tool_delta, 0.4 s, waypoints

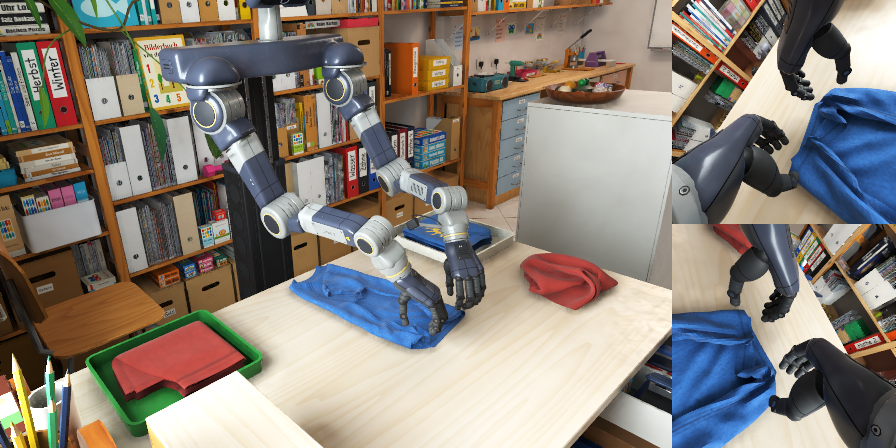R 155 654 982, -9 100 2, 98 9 -16, 43, tips 15 18 124, 21 75 125, 4 76 126, -13 76 122, -27 78 109. L 256 653 1077, -2 100 9, -20 -9 98, 43, tips 15 -18 124, 21 -76 125, 4 -76 125, -13 -76 122, -28 -78 110. Base. Camera 717, -2 38 92, 100 5 0

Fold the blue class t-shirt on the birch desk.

R503508506500500503499t500500500i500499500m500499500r500500500l500500500 L497500507501501489501t500500500i500499500m500500500r500500500l500500500 B500500500
